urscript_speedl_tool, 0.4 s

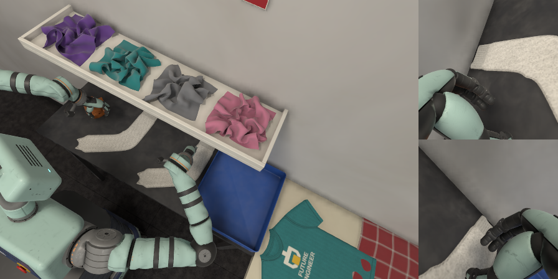R 14 887 360, 2 100 5, 46 -5 89, 33, tips 13 18 104, 18 62 105, 4 65 105. L -384 879 541, -13 99 -7, -89 -14 -44, 41, tips 13 -13 104, 18 -66 105, 4 -68 105. Base. Camera 1776, 10 89 45, 99 -12 0

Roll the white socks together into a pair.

speedl(in_tool([-0.019, 0.054, 0.021, 0.02, 0.01, 0.00]), a=5) # right
rq_move(141) # right
set_thumb([0.001, -0.007, 0.000]) # right
set_index([0.000, 0.005, 0.000]) # right
set_middle([0.000, -0.003, 0.000]) # right
speedl(in_tool([0.162, -0.026, 0.010, 0.19, -0.04, 0.25]), a=5) # left
rq_move(133) # left
set_thumb([0.000, -0.003, 0.000]) # left
set_index([0.000, 0.000, 0.000]) # left
set_middle([0.000, 0.000, 0.000]) # left
set_base([0.000, 0.000, 0.000])
